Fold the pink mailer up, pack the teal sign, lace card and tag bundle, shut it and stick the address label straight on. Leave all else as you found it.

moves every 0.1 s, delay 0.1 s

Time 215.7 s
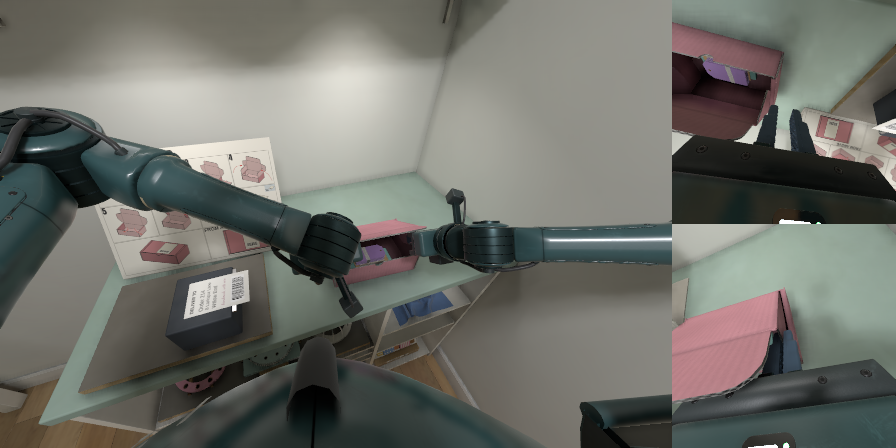C543 R547602347481568571598505522002e621538280 L493592326495584553402507479018e423529306

L515487528478502489496
L522501532480501492500
L527513528484501495497
L528519520488501496500
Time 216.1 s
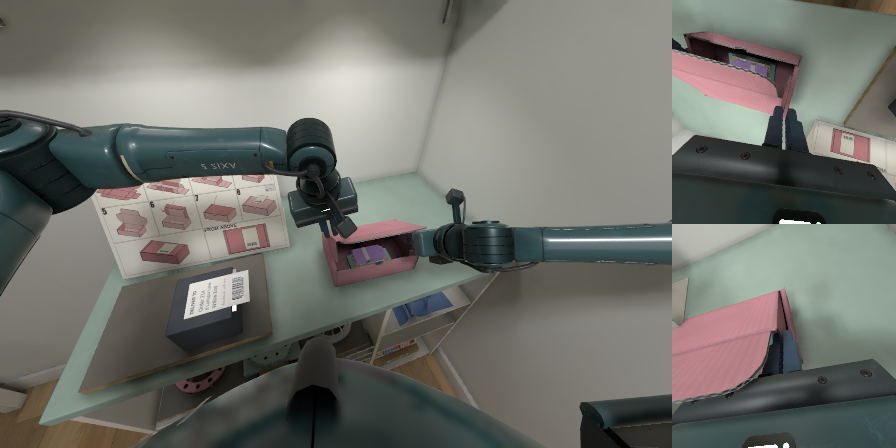C543 R547602347481568571598505522002e621538280 L499586336512597523404517479006e419531305

L524520509493500498500
R501505500498500499528 L517517502
L509510499
hold
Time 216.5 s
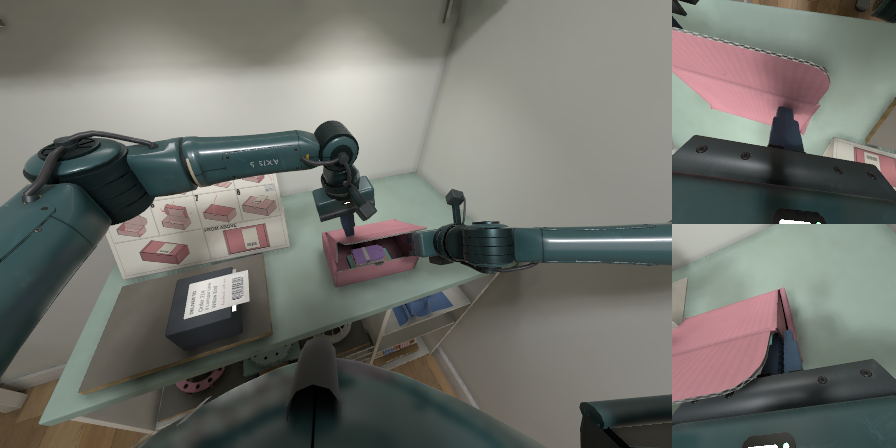C543 R547603347481568570598504521008e621538280 L508592342516598510404518477000e430537308

hold
hold
hold
R500499498
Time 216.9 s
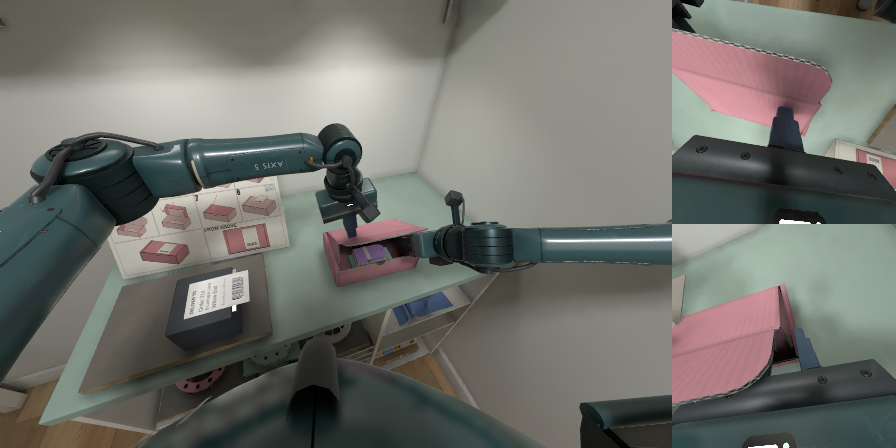C543 R547603347481569570597504522030e621538280 L509593342516598511404518477000e430538308

R505496485498499497500
R512492473496498495500
R524492482495497497500
R533494500492496501500
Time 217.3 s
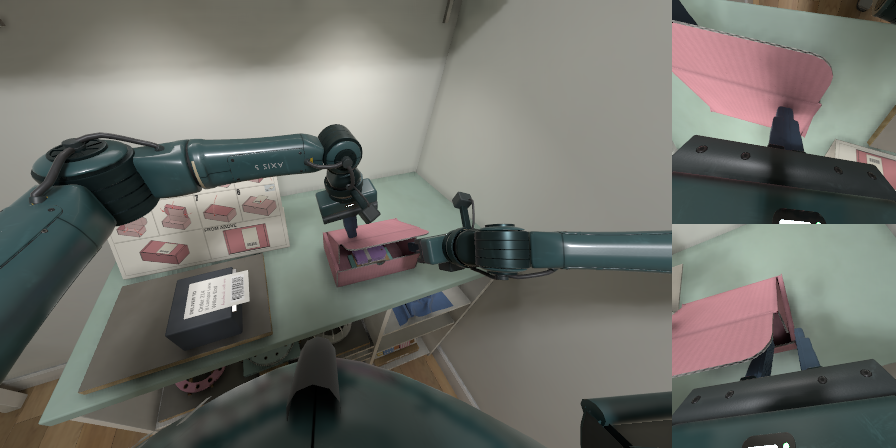C543 R550601339483572567597501524030e624538276 L509593341516598511404518477000e430538308

R528494510488492503500
R516492512486487505540
R504492512490481504500 L501506497
R496495511495475502500 L501512494
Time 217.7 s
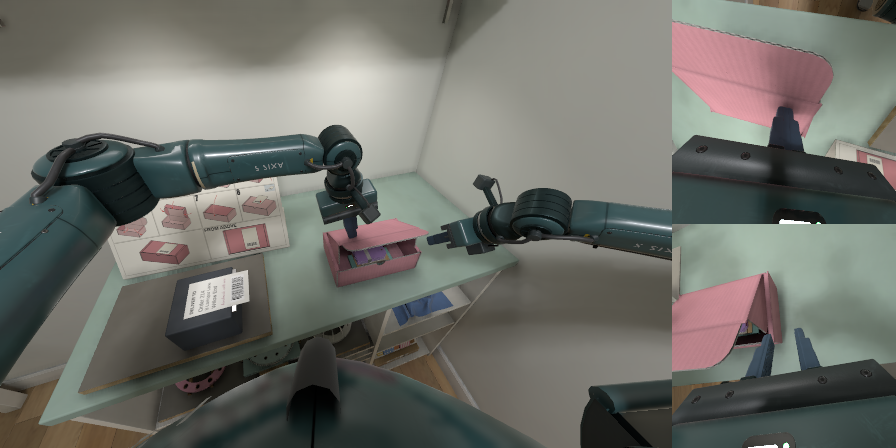C543 R560598343470581551592511537034e629536265 L509593341516598511404518477000e430538308

R491498510500470501500 L502515493
R490500510503468500500 L501515493
R490501509504467500500 L501514493
R490501508504467500500 L501515494
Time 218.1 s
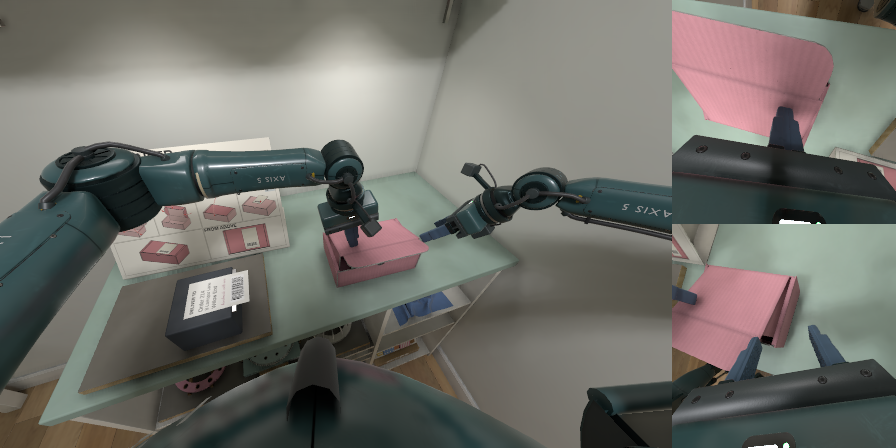C543 R557597348451581533568511573070e627535269 L510599339516598511404518477000e430540308

R490501508504468500500 L501514496
R490501508504467500500 L501512497
R491501508505467500500 L500507498
R492501507505468500500 L500503499
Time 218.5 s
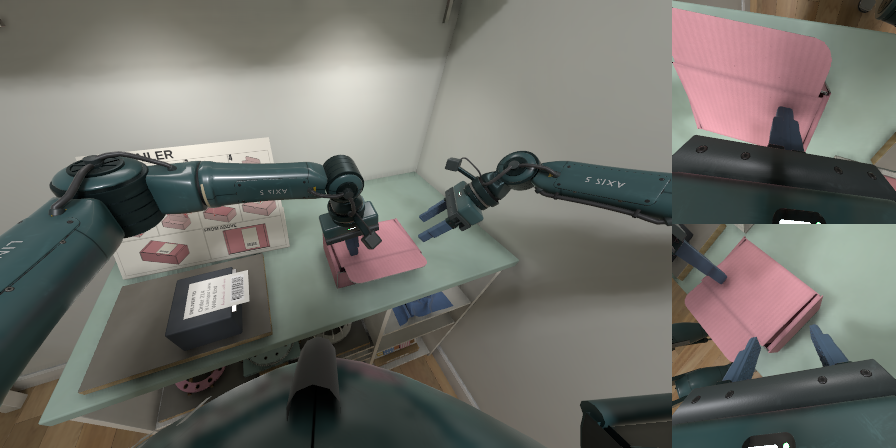C543 R553598351440579511526507596070e621537280 L510604337516598511404518477000e430543308

R493503507504470499500
R493506507504472499500
R495509505503479500500
R498511503502487500500
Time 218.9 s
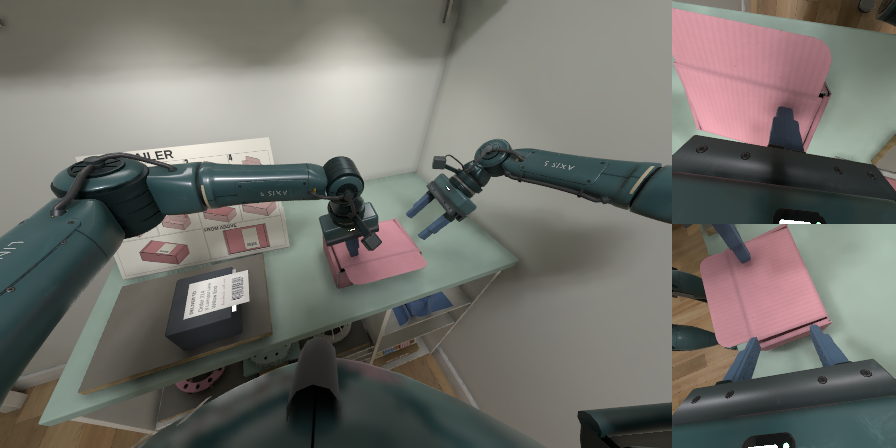C543 R550599354440580489484501599070e612539291 L511604337516598511404518477000e430543308

R500508501
R500503500500499500500
hold
hold
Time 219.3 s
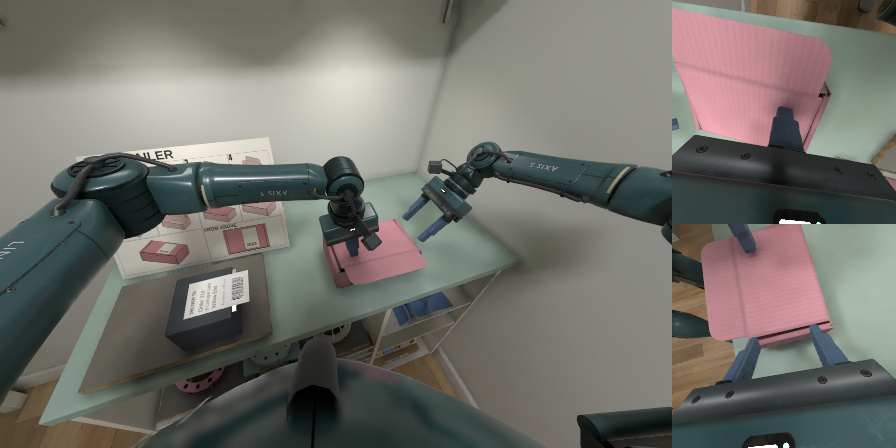C543 R549602354441580486476500597070e609541295 L510604337516598511404518477000e430543308

R500508502500498499500
R501515503500496499500e492503507
R500517502500497500500
R500514501 L503500498
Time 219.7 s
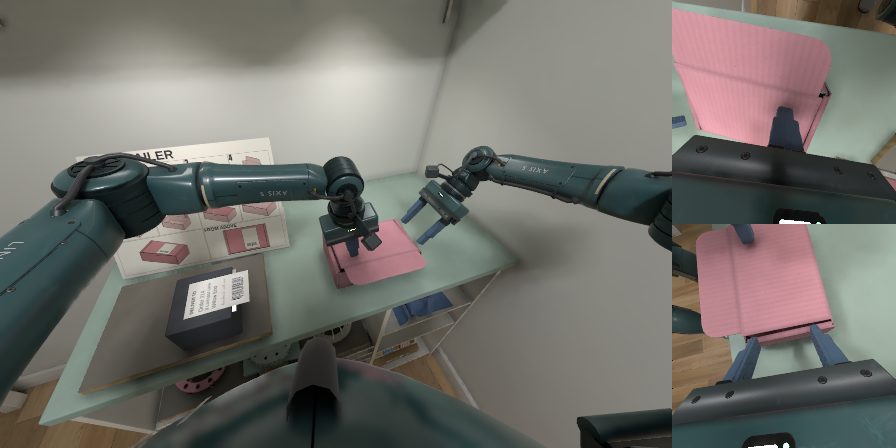C543 R550606355442580483473500596070e607542296 L511604337516598511404518477000e430543308

R500513500 L518496491500498500500
R500512500 L534492482500497500500
R501512500 L536493479500498500500
L529498480
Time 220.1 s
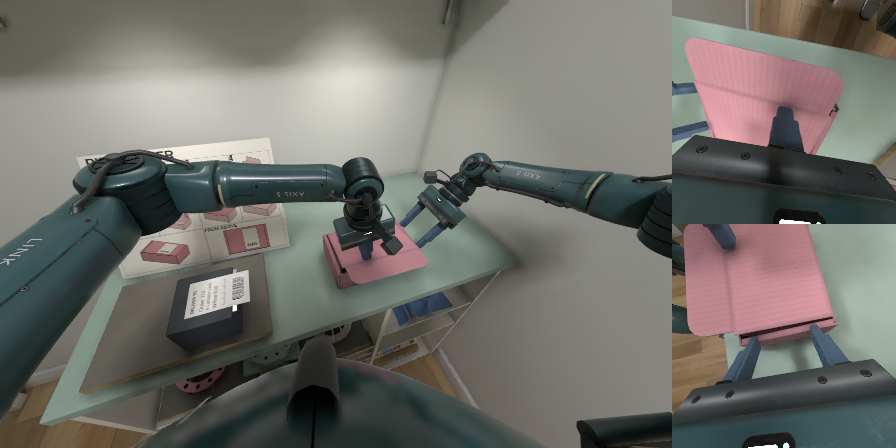C543 R550609356441579483472500596070e606544298 L520602332515598511405517475000e436542309

L525501482
L525504482
L524515485
L521526489
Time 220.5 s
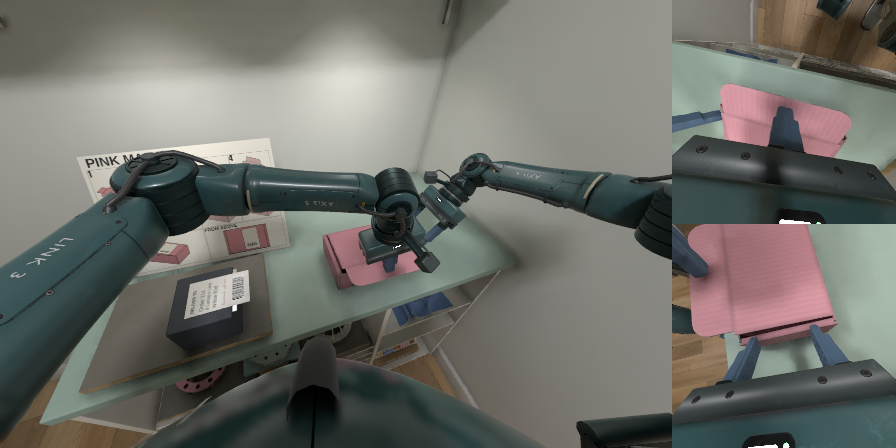C543 R550609356441579482472501596070e606545298 L531604323515598512405517474000e449543309

L512526497
L503519504
L499516508
L499514509
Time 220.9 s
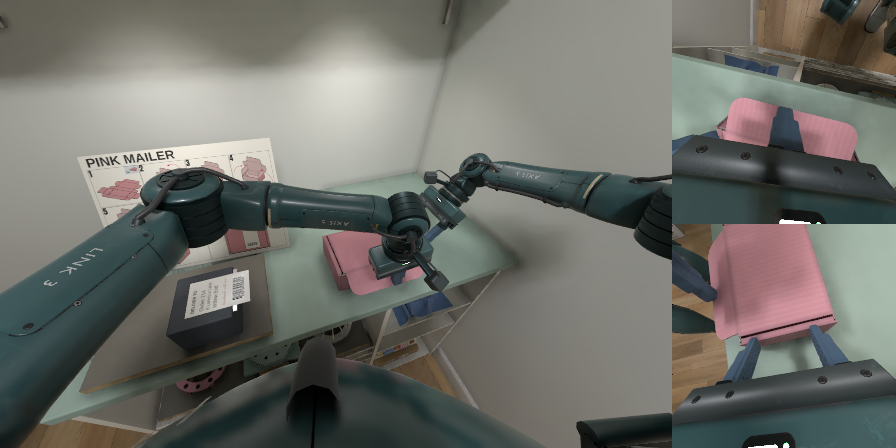C543 R550609356441579482472501596070e606545298 L534612322515598512405517474000e452547309

L502510499
L505506488
L506501480
L506494481
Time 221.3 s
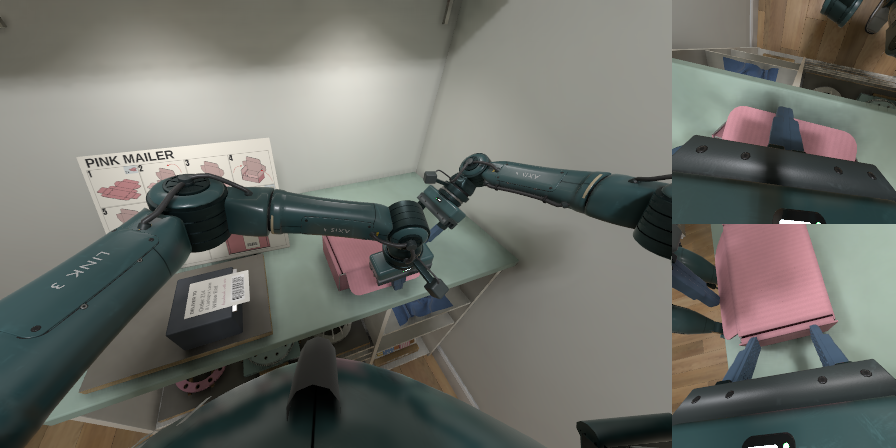C543 R550609356441579482472502596070e606545298 L535614320515598511405517474000e453549308

L504494489
hold
hold
hold
hold
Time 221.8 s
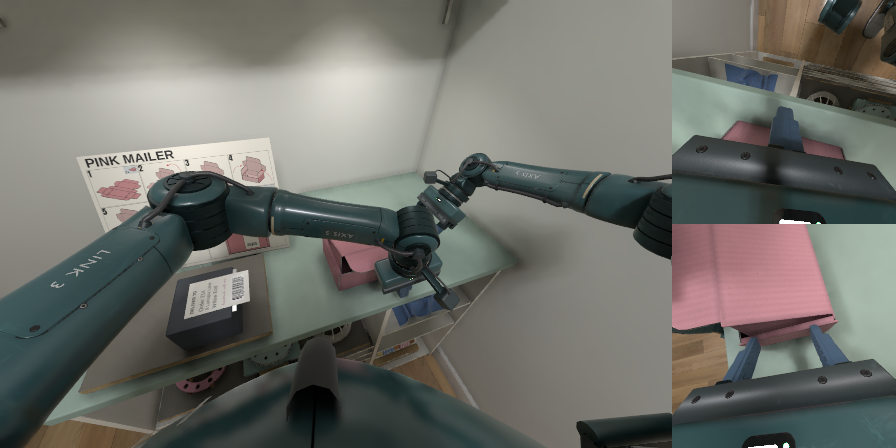C543 R550609356441579482472502596070e606545298 L536612315515598511405517474000e454548308

hold
hold
L500501502
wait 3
L500488503500499500500
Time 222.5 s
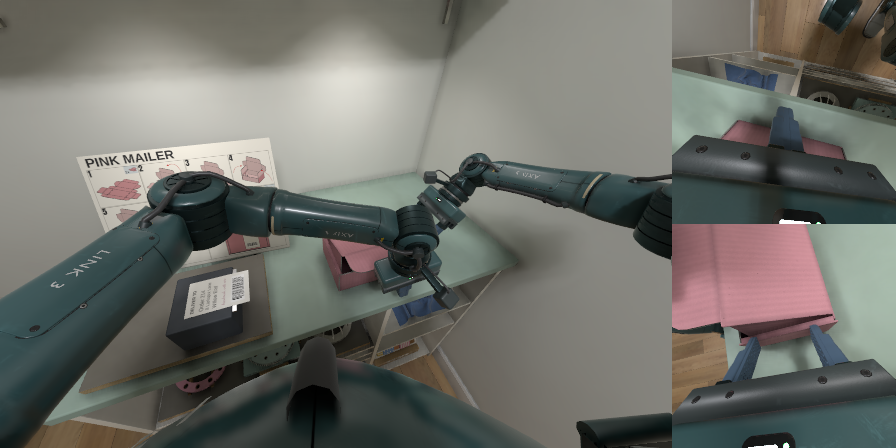C543 R550609356441579482472502596070e606545298 L536613316515598511405517474000e454548308

L500474506500498500500
L500468508500497500500
L500471508
L499483509498499499500
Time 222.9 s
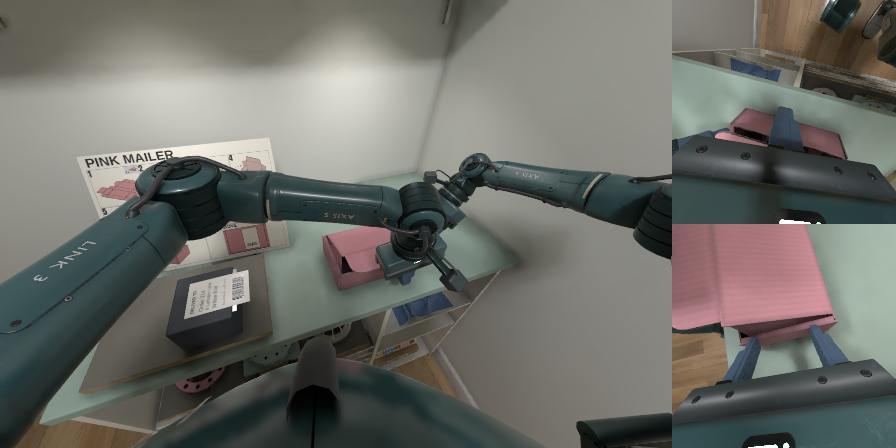C543 R550609356441579482472502596070e606545298 L536602318515598512406518471000e453543308

L497497510496499499500
L497506511
L497509511
L496511513
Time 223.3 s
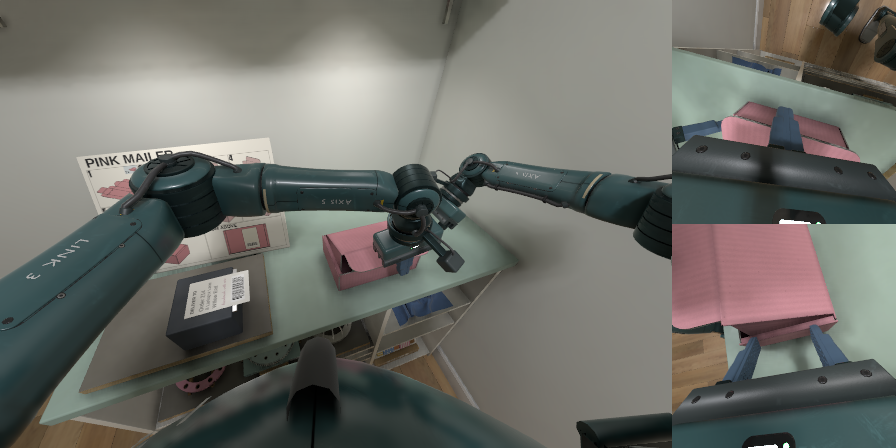C543 R550609356441579482472501596070e606545298 L535600321516598508406517470000e452542309

L495513515500500500500
L496511516
L496509516
L496506516
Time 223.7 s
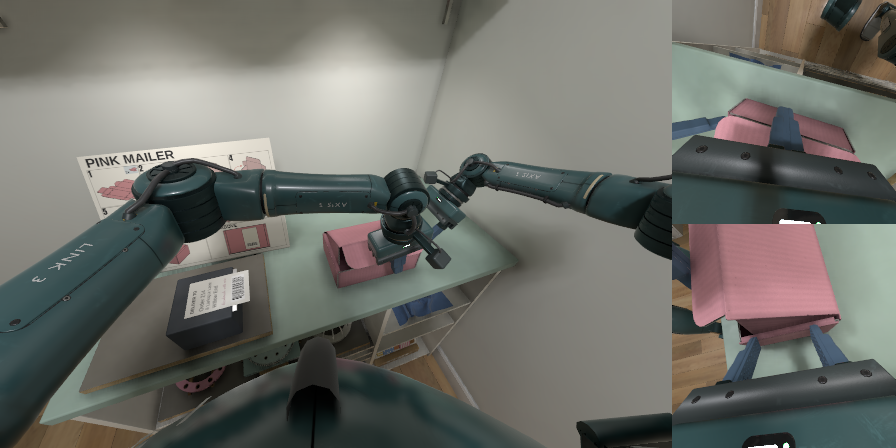C543 R550609356441579483473500596070e606545298 L534604326516598508406517470000e451545309

L496504516
L496502515
L496501514
L497501510
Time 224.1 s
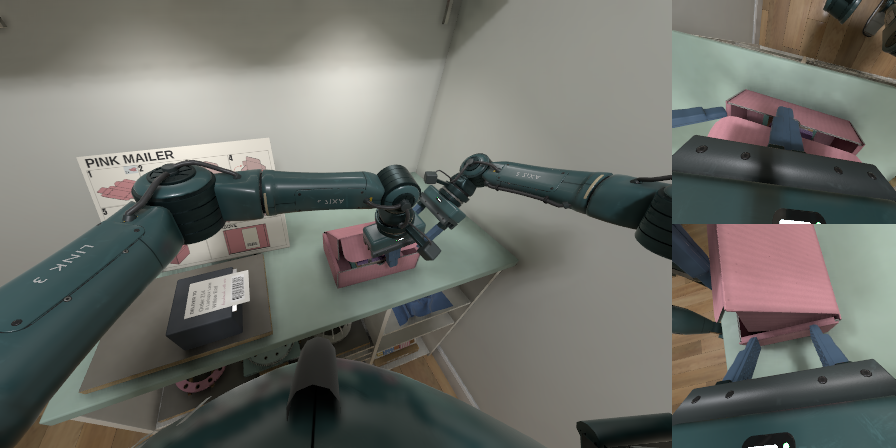C543 R550609356441579483473500596070e606545298 L532605331516598508406517470000e450546309

hold
hold
hold
L498505506500501500500
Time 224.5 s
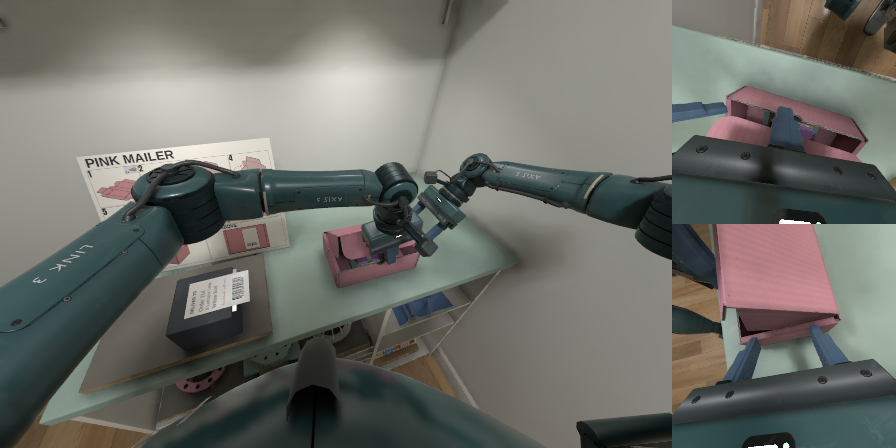C543 R550609356441579483473500596070e606545298 L532605332516598508406518470000e450546309

L497508510500503500500
L497511508
R500508498501499497494 L498511504
R502500500503499492500 L499508502
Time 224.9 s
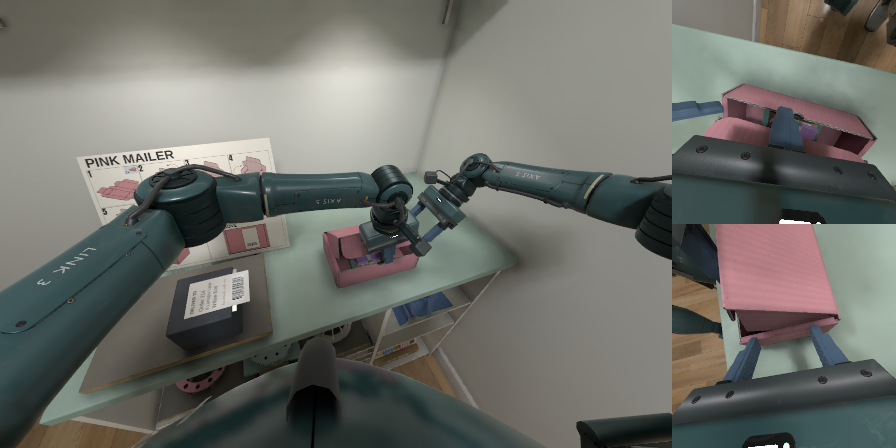C543 R550609356441579483473500596070e606545298 L531608334516598508405518473000e450547309

R504489502505499486500
R504479507505500484494
R503472511504500486500
R500470517503500490494
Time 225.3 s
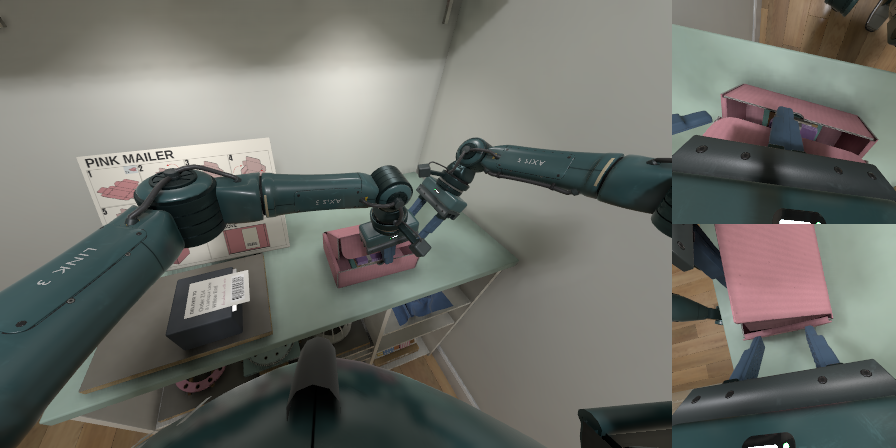C543 R551603357457590488472500596058e606538298 L531608334517598508405518473000e450547309

R495468523502500494500
R487472523
R479480518e475490516
R474495509e480494512
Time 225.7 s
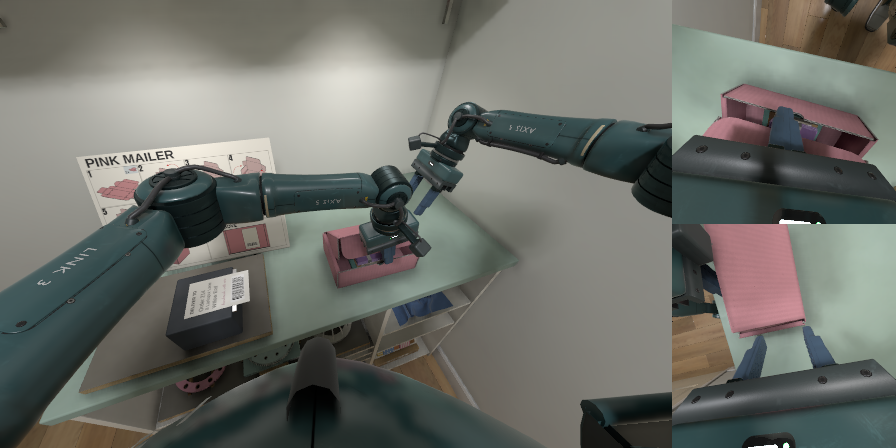C543 R548590366464593490472500596052e599532303 L531608334516598508405518473000e450547309

R473507502
R480516498500500500497
R488517497500500500497
R496519496
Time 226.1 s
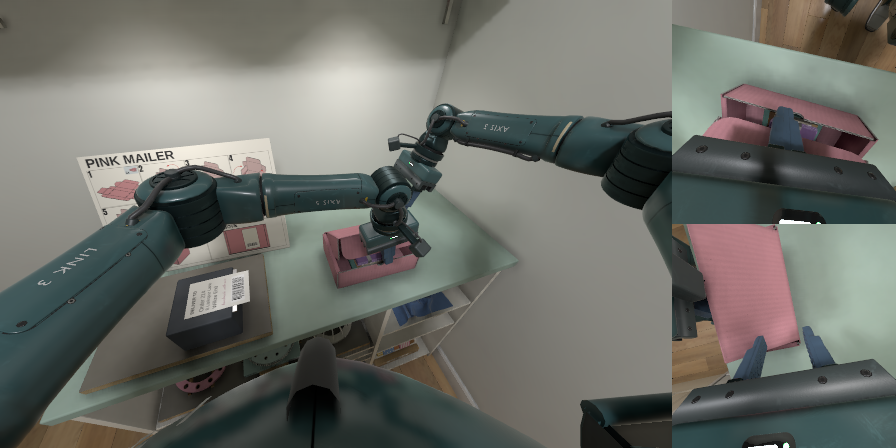C543 R538593366464593490472500596049e592531307 L531608334517598508405518473000e450547309

R500520496 L499507502501500501500
R501515497 L499507502505500502500
R501515497 L499507501509500503500
R501513497 L500506501512500504500
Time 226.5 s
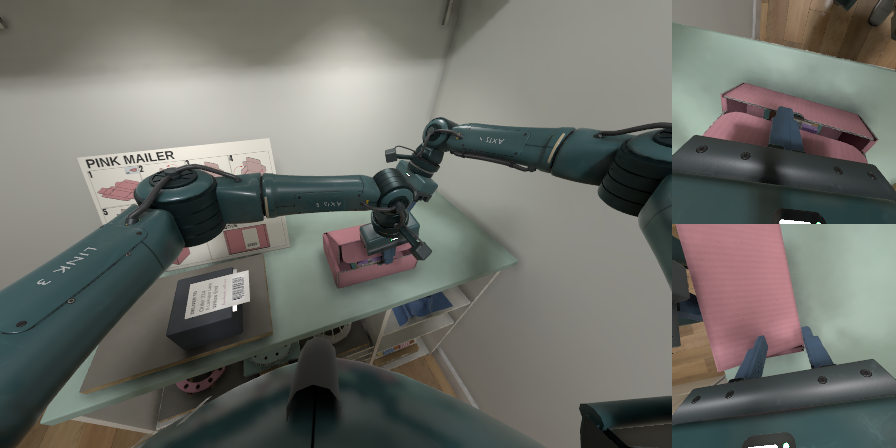C543 R537599365464593489472500596049e593534307 L531608334515598513405518474000e450547309

R501511498 L499503499511500504500
L493490491504500502500
R501504501 L484476482497500499500
R501507498e501501500 L471471476494500498500e465482502
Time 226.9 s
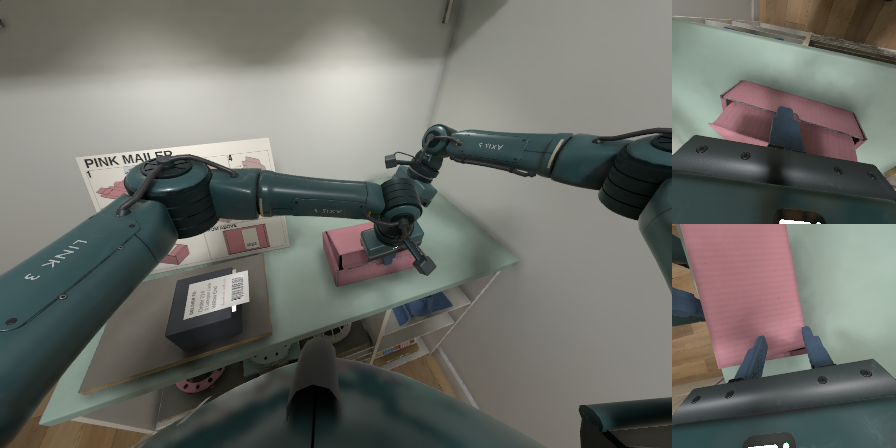C543 R538602363464593489472501596049e593535306 L528603330512597522405518475000e447541309

R501513497 L460475475494500498500
R501516497 L454479476494500499500
R501516498 L452480477494500499540
R501513499 L451480481496500499540
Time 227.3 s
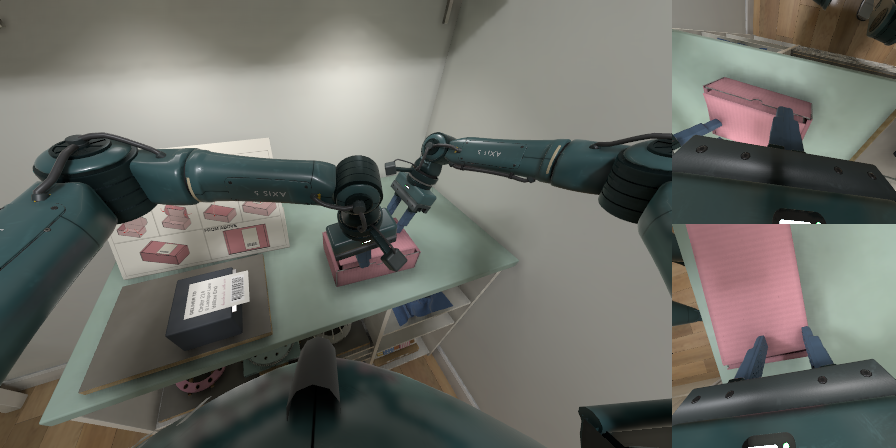C543 R538606362464593489472500596049e594536306 L512594321514598515405518474000e431537308

R500510500 L449480485497500500540
R500509500 L448479489498500500540
R501506500 L448478491499500500540
R501490500 L448479492499500501540
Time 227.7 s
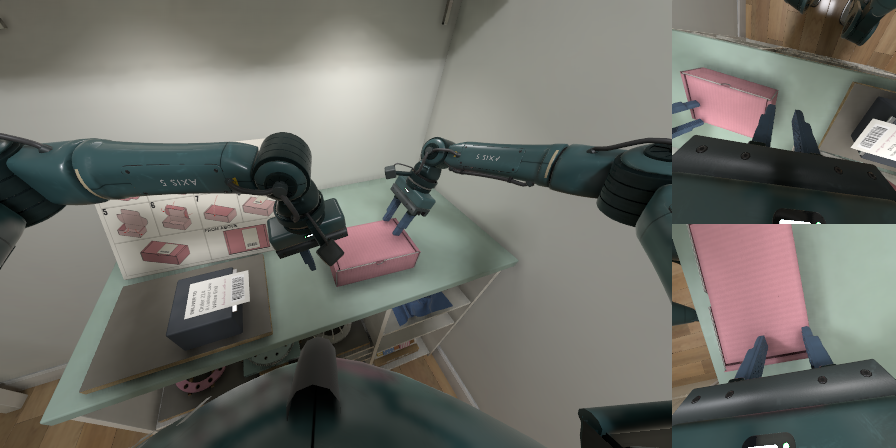C543 R538608363464593490472499596049e594538306 L490585316516598512405519473029e409533302

R501474500 L451480493499500501540
R499474500 L461483494499500501540
R500489499 L472488495499500500540
L486495498500500501540e488495489
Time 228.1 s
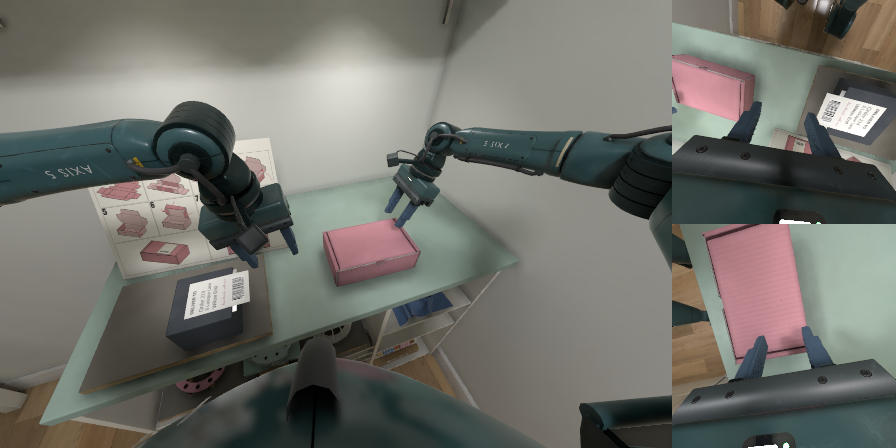C543 R538600362464593490472500596049e595534305 L472577313515598512405518473065e392531290

L495499499500500501540
hold
L500500500
hold
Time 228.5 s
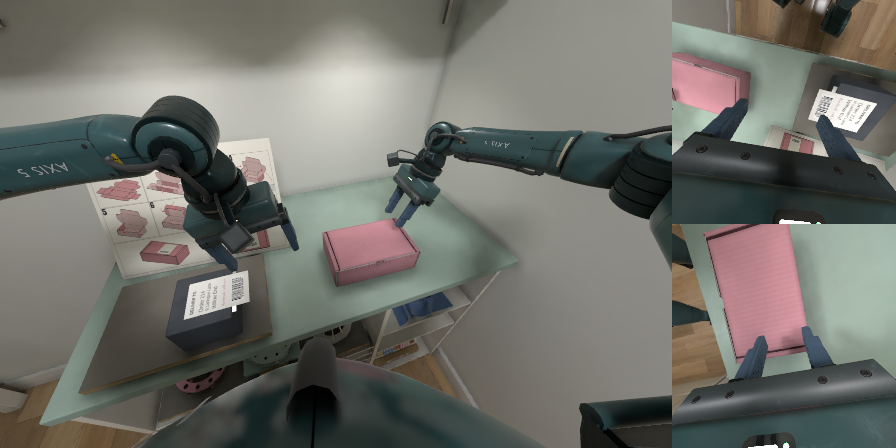C543 R538600362464593490472500596049e595534305 L469577312515598512405517473101e388530287

hold
R482490490504490502494 L478499491
R464480479508481504500 L457498483
R455474474510477505495e497487500 L446498478
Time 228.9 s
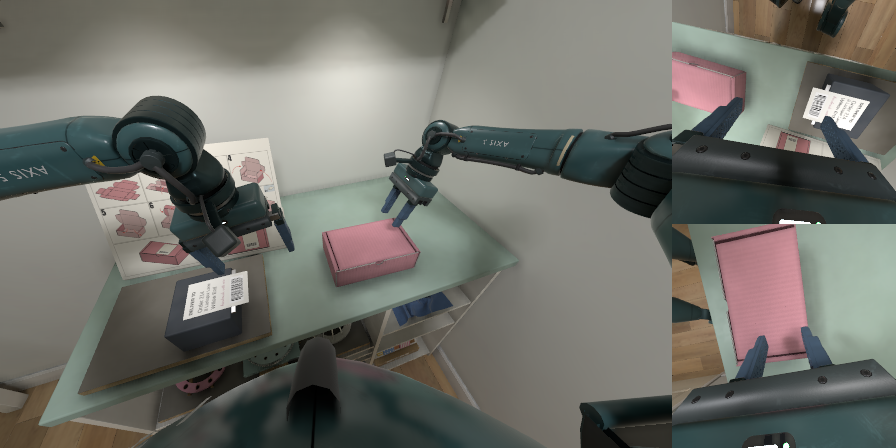C543 R533597359463592489463496593043e595533304 L463576310514598511405517473110e385530284

R456477474510477505500e495489501 L447499478
R457482474510477505500e492492503 L448499478
R456486474510476506500e489495505 L448498478
R454492473510475506500 L448497478
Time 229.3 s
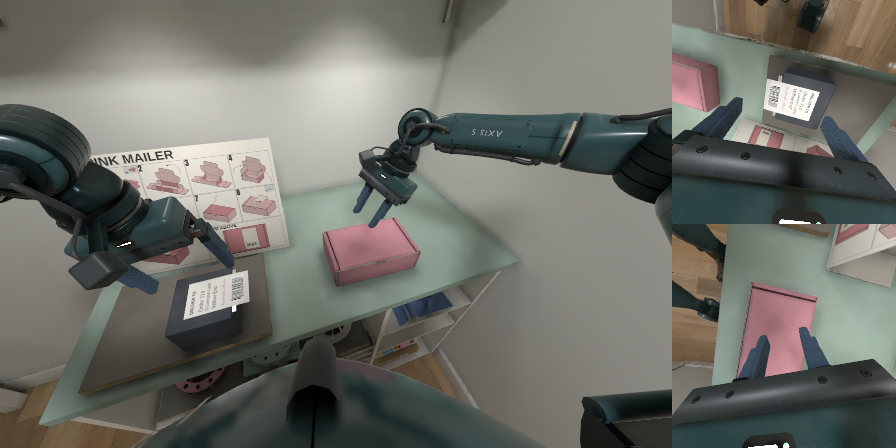C543 R514588349460591491435479573043e593529305 L441575301515598512405518473110e369534260

R453497472511475506500 L448498479
R453500472511475506500 L448499479
R453500472511475506500 L451498480499500500500
R452500471511475506500e473501510 L461499483
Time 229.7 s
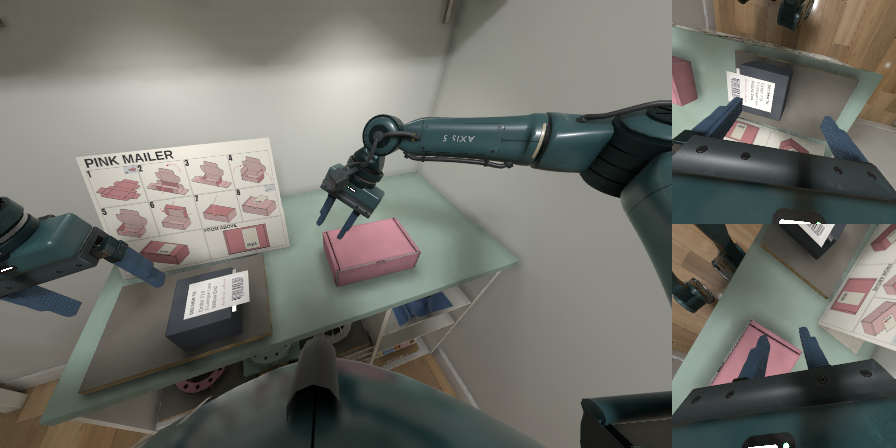C543 R494587337456589490416464540043e586529309 L418574292515598512405518473110e364539232

R452500471511475505500e468499510 L473499489
R453500472511475505500e467501509 L486500495
R454501472510475506500
R456504474509478506500
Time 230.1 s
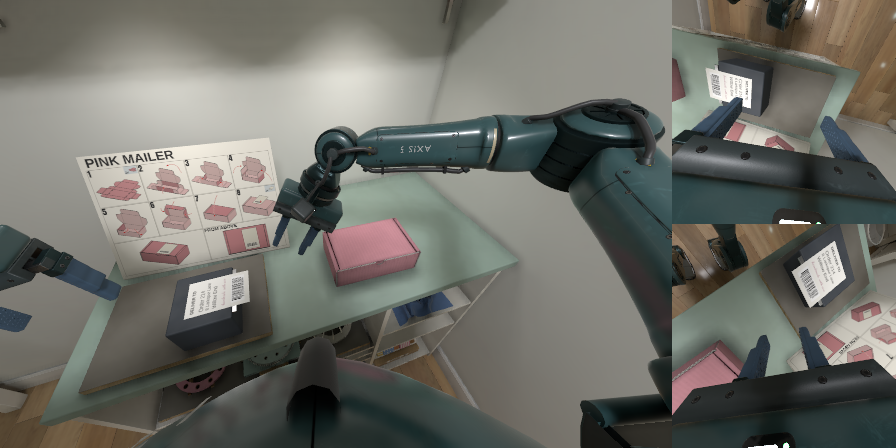C543 R473587325454588488411454500043e572530313 L409574288515598512405518473110e365541219

R460509477508482504500 L500500500
R471512484505488503500
R482513491502494502500
R493508497501498501500
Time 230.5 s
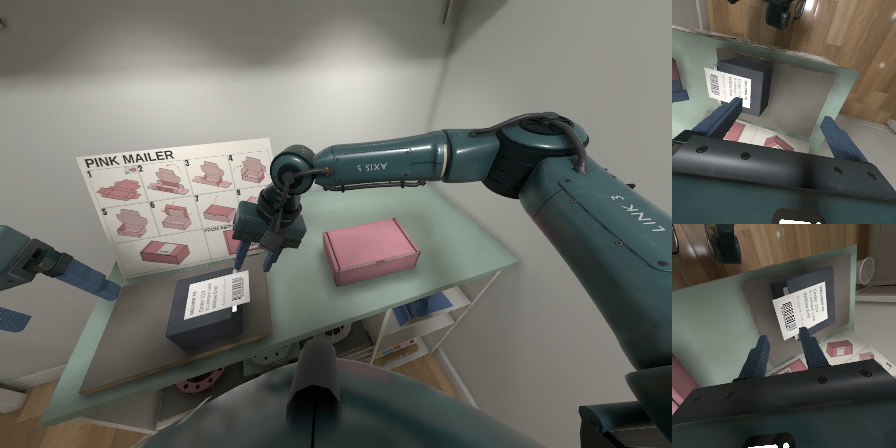C543 R458591316453587485417450474043e557534316 L409574288515598512405518473110e365541218

hold
hold
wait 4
R500499500 L500500499
hold
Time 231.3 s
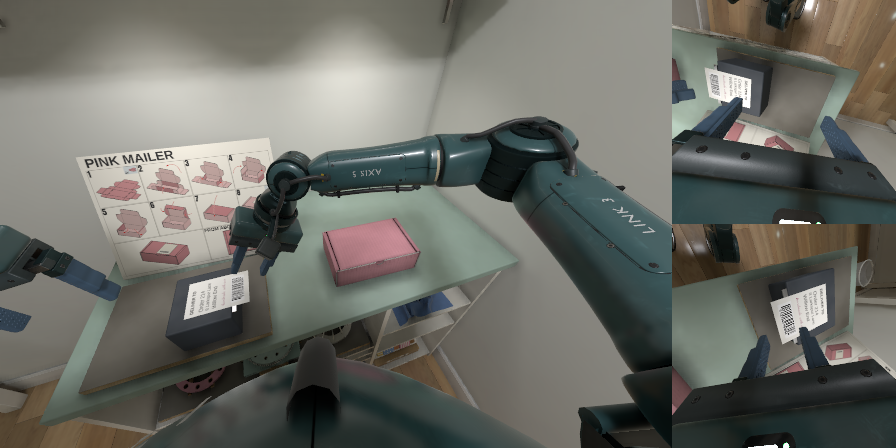C543 R457592316452587485417450474043e557535316 L408574288515598512405518473110e365541218

hold
hold
R491513495
R483525491
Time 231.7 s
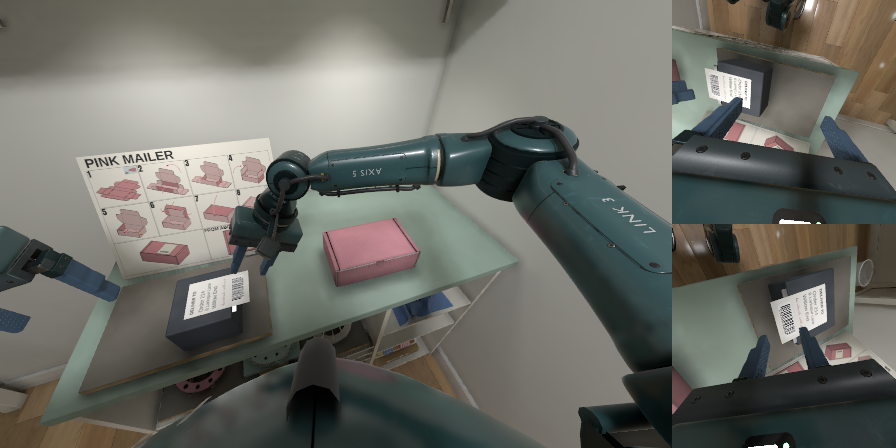C543 R457592316452587485417450474043e557535316 L408574288515598512405518473110e365541218

R483527491
R488520495500501500500
R492509498
R495501498500500500494
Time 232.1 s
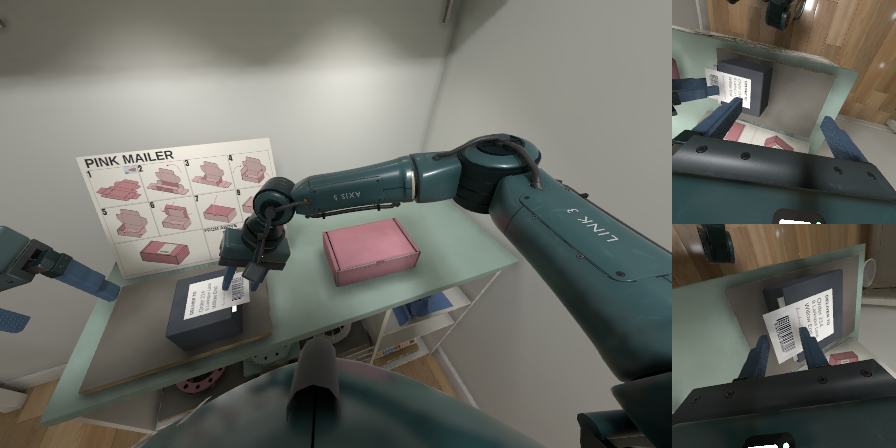C543 R450602313452587485417450474043e550539316 L408574288515598512405518473110e365541218

R498496499
R500493500500500500494
R501490500500500500494e500492500
R501490500500500500494e501490500 Le500502502
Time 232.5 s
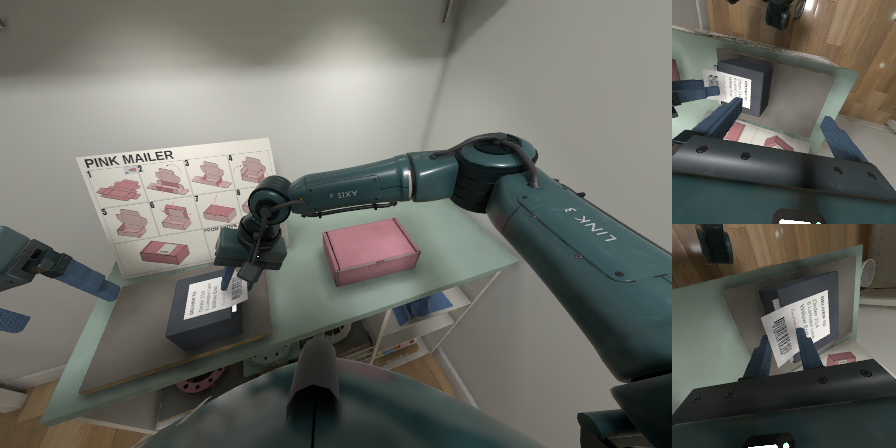C543 R450600313452587485417450474031e549539316 L408574288515598512405518473110e365541218

R499491500500500500494e500492499 L500500500
R498493500500500500494e499496500 Le499502502
R498495500500500500494e499498500
R499498500500500500494e500498500
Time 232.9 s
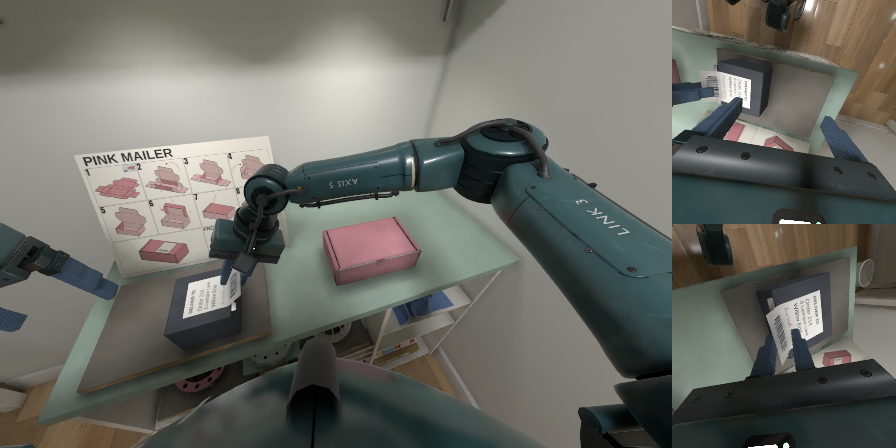C543 R449596313452587485417450474019e549536316 L409574288515598511405518473110e365543219

R500501499500500500494e500501500
R500500500500500500494
R500500500500500500496
R500500500500500500497
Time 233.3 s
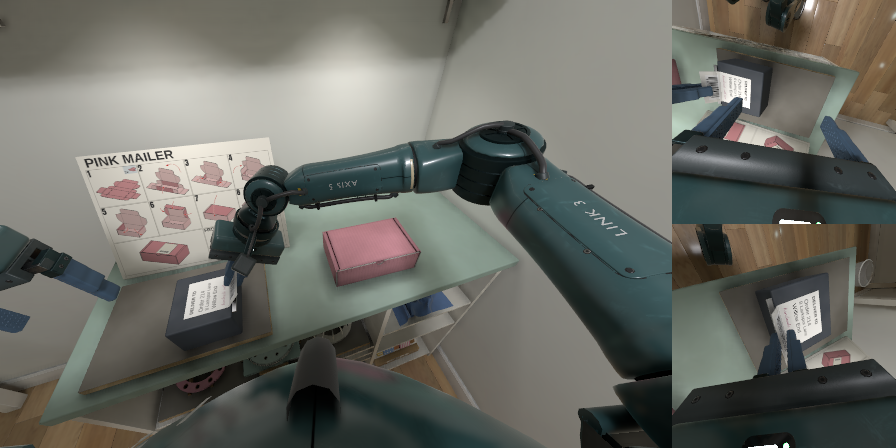C543 R449596313452587485417450474007e549536316 L408574288515598511405518473110e365542219

R500500500500500500497
R500499500
R499492500
R497483499
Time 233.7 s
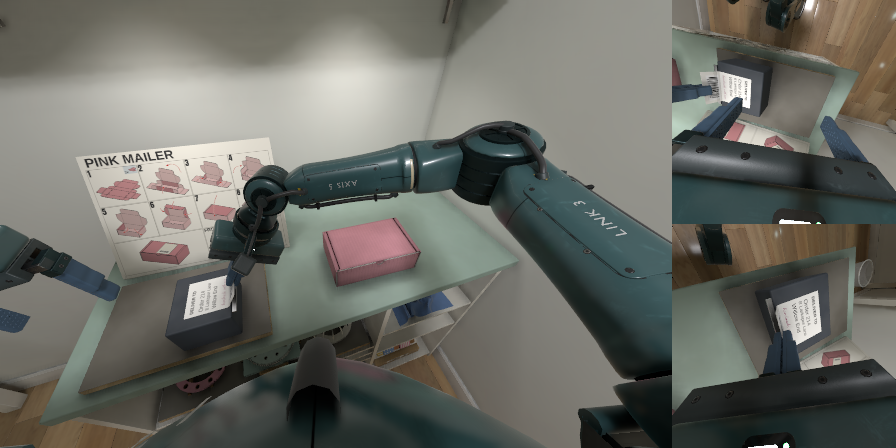C543 R449596313452587485417450474000e549536316 L408574288515598512405518473110e365542219

R493477498
R490475497
R485473495
R482473494
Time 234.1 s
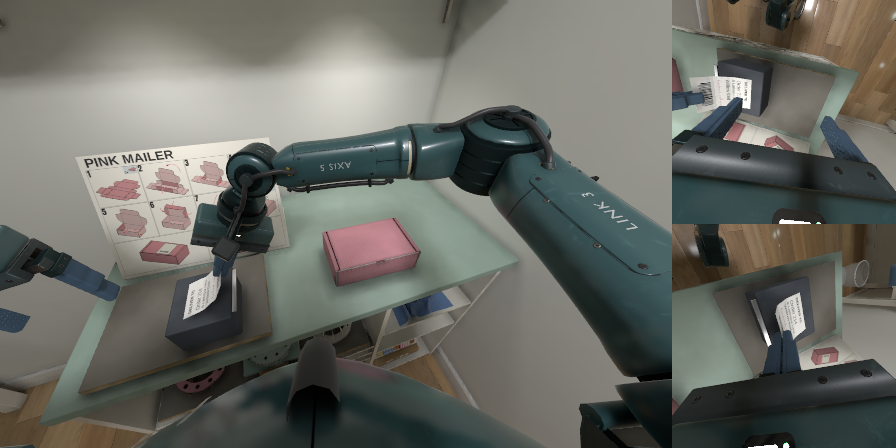C543 R446585312452587485417450474000e547531315 L408574288515598512405518473110e365542219

R487471496
R495470498
R500480500
hold
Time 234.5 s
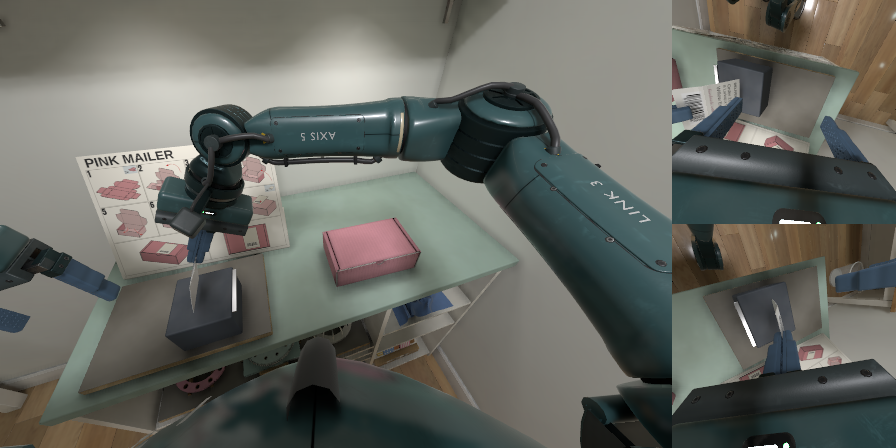C543 R441573310452587485417450474000e542526313 L408574288515598512405518473110e365542219

R500499501
hold
R502500501500501500500
R512500507500508500500
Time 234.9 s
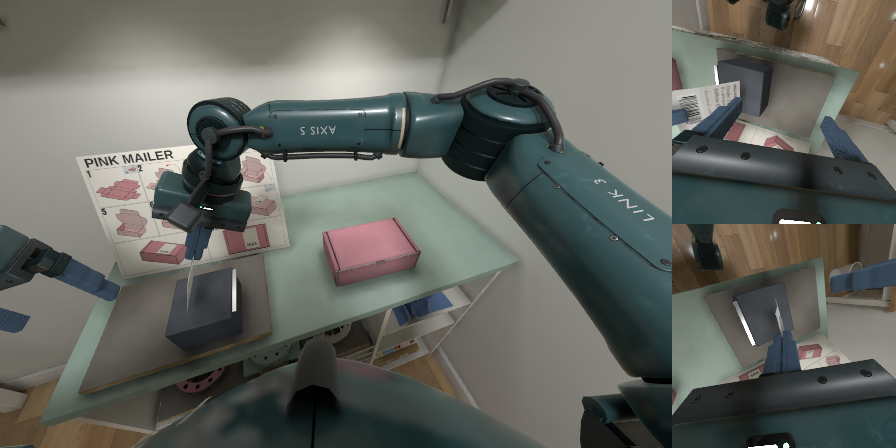C543 R441573310452587485417450474000e542525313 L408574288515598512405518473110e365542219

R524500515500515500500
R530500518500518500500
R531500518500519500500e531485498
R530499518500519500500e529484496
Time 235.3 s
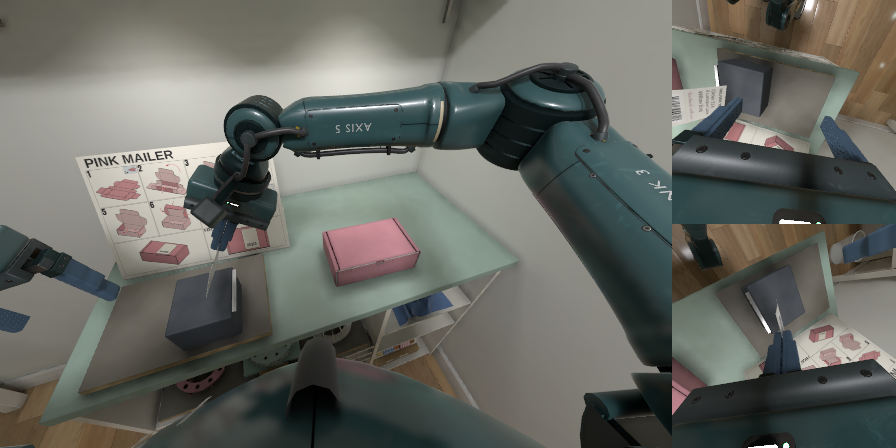C543 R451573316450587496414450493000e551522314 L408574288515598512405518473110e365542219

R530499518500519500500e528484494 L500500500
R531500518500519499500
R531500518500519499500
R531499518500519500500
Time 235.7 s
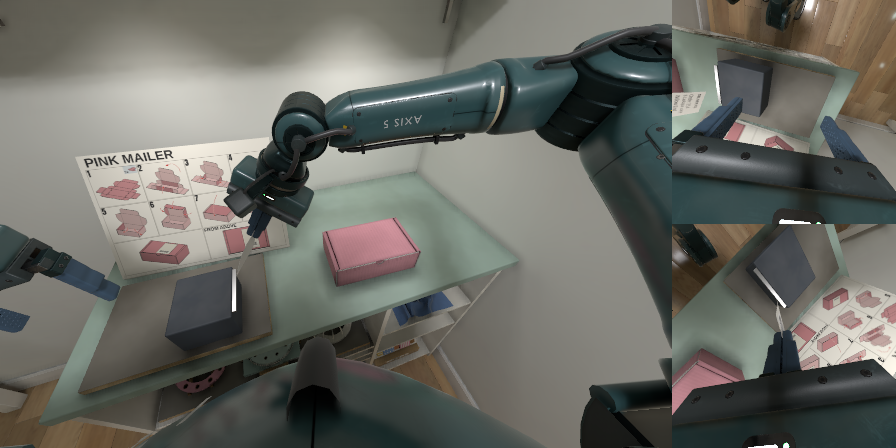C543 R465572324451587510415450517000e564515311 L409574288515598511405518473110e365542219

R531499518500518500500
R531500518500518499500
R532501518500519499500
R534502518500519500500
